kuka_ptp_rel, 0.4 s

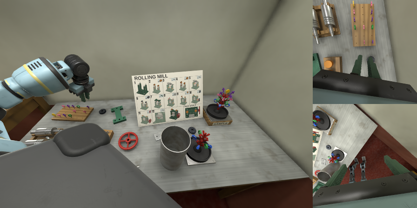R joints 138 37 -82 77 -76 115 -136, 535 -257 384, 0 0 -100, 0 -100 0, 110. L joints 137 101 -106 105 69 -103 108, 314 656 154, -10 31 -95, 95 30 0, 18. Torso joints 425. Base. Head 36 41. Camera 172 50 522, 61 44 -66, 59 -81 0

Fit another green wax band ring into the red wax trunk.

L: PTP_REL {A1 -6.33, A2 -3.30, A3 -0.70, A4 -20.89, A5 -5.25, A6 8.11, A7 -3.61}
